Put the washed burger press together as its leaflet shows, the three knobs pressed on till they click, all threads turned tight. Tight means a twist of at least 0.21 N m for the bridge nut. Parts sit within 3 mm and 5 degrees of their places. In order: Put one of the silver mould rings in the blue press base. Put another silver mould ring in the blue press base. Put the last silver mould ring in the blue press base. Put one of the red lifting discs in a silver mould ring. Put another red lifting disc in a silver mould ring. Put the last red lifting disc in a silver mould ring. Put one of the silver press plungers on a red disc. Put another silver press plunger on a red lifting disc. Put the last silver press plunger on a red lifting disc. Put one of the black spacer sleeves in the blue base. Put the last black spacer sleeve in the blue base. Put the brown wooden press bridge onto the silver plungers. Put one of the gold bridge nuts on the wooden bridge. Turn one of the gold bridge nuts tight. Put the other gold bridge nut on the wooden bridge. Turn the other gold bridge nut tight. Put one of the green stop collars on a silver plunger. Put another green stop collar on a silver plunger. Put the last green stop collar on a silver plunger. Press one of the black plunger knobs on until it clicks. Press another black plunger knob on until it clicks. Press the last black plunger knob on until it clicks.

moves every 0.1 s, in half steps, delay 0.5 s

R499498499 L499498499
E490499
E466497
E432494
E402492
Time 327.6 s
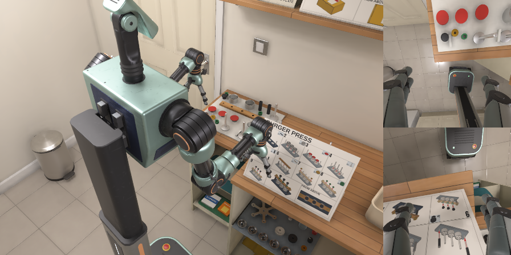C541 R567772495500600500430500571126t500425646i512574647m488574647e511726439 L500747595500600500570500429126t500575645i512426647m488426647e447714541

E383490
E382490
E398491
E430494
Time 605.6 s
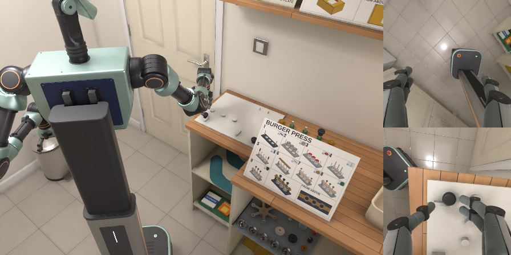C541 R512782612500600500548500588045t500469645i512531647m488531646e499712534 L331768523500600500600500509126t500575645i512426647m488426647e315710445

R503538500i500495500
R500532500t500504500i500495500m500496500
R499518498t500504500i500495500m500496500
Rt500504500i500495500m500496500
Rt500504500i500495500m500496500
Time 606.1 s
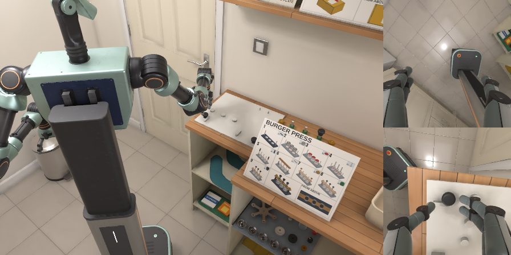C541 R513784612500600500547500588045t500469645i512531647m488531646e499712535 L331768523500600500600500509126t500575645i512426647m488426647e315710445

Rt500504500i500495500m500496500
Rt500504500i500495500m500496500
Rt500504500i500495500m500496500
Rt500499500i500500499m500499500
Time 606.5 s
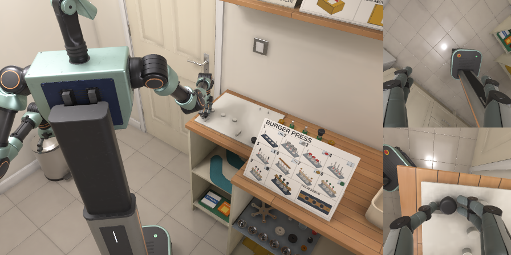C541 R513791613500600500548500588036t500473645i512526647m488526646e497712537 L331768523500600500600500509126t500575645i512426647m488426647e315710445

Rt500508498i500493498m500495499
Rt500517493i500487495m500488496
Rt500524490i500482494m500483494
R499494498i500482493
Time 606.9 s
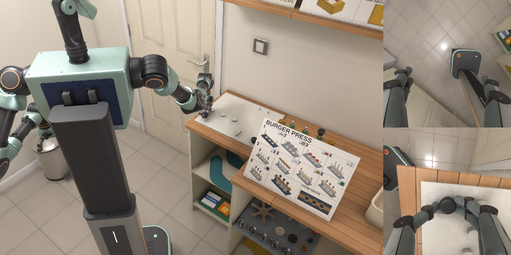C541 R513791613500600500548500588027t500477645i512521647m488522646e497712537 L331768523500600500600500509126t500575645i512426647m488426647e315710445

R499470498500494500500t500520492i500483494m500485495
R503444500501486502500t500515495i500487496m500488496
R507420505503472500500
R510404510503456500500
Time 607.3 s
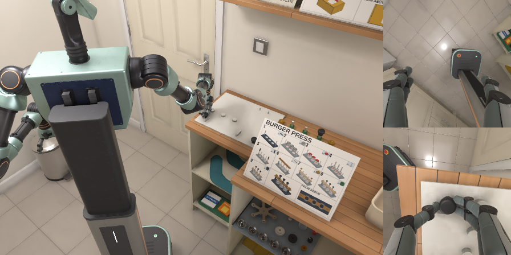C541 R513791613500600500548500588024t500479645i512520646m488521646e497712537 L331768523500600500600500509126t500575645i512426647m488426647e315710445

R511402517503448500500t500518493i500485495m500486495
R516404523502448499500t500520492i500483494m500484495
R519416526502458499500t500519492i500484494m500485495
R515430524500470500500t500515494i500487496m500488496
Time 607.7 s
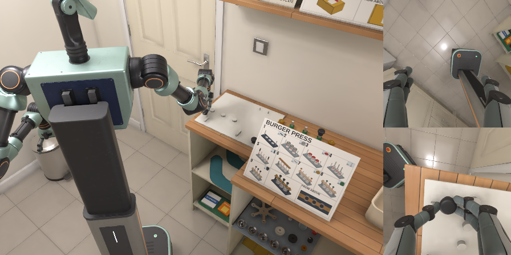C541 R513782613500600501540499592023t500479645i512520646m488520646e499712536 L331768523500600500600500509126t500575645i512426647m488426647e315710445

R507460512500484500500
hold
R502498496
hold
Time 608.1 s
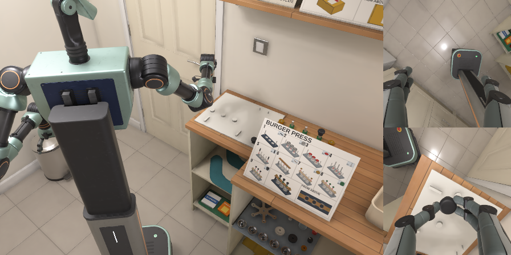C541 R517762617500600503504497600023t500480645i512519646m488520646e505708536 L331768523500600500600500509126t500575645i512426647m488426647e315710445

hold
R499498498
B502498497
B506495489
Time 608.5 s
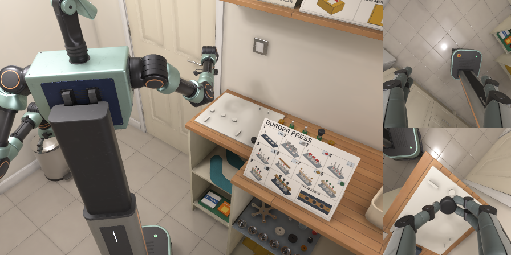C541 R518755620500600503493497600023t500479645i512519647m488520646e506704540 L331768523500600500600500509126t500575645i512426647m488426647e315710445

B511491478
B517486466
B523480455
B528476446
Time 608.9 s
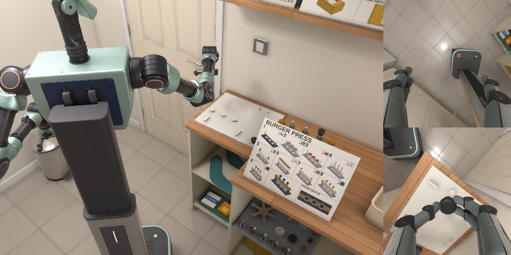C541 R519755620500600503494497600023t500479645i512519647m488520646e506704540 L331768523500600500600500509126t500575645i512426647m488426647e315710445

B532472438
B535469431
B535468428
B536466424
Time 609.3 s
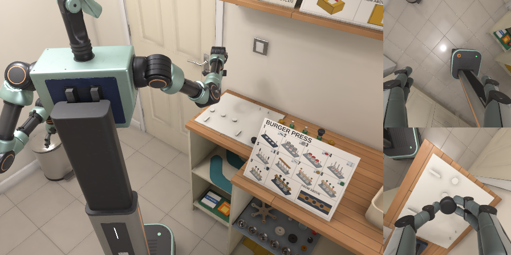C541 R533754616501600503502497600023t500479645i512519647m488520646e514704538 L339768534500600500600500501126t500575645i512426647m488426647e317710455

B537465423
B537467425
B536468427
B533470433
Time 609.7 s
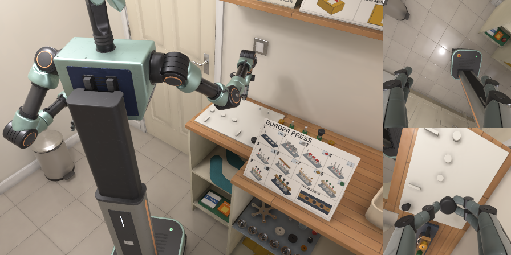C541 R571755605501600503521497598023t500479645i512519647m488520646e534704532 L364768562500600500598500482126t500575645i512426647m488426647e326710487

B529473441
B525478449
B521482457
B516487468
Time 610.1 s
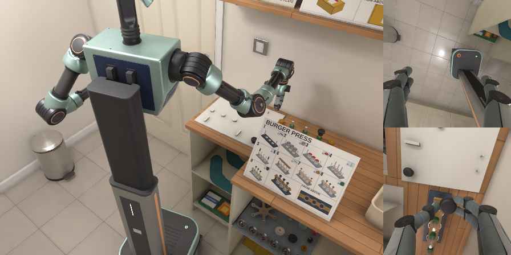C541 R610755580501600503543497590023t500479645i512519647m488520646e558704517 L400768586500600500591500459126t500575645i512426647m488426647e344710522

B511491479
hold
hold
hold
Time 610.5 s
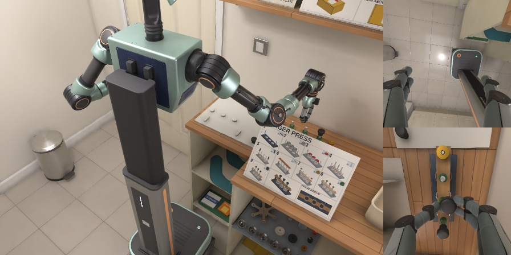C541 R636755555502600503558497581023t500479645i512519647m488520646e574704502 L430768599500600500583500444126t500575645i512426647m488426647e365710547

hold
hold
hold
R490502511
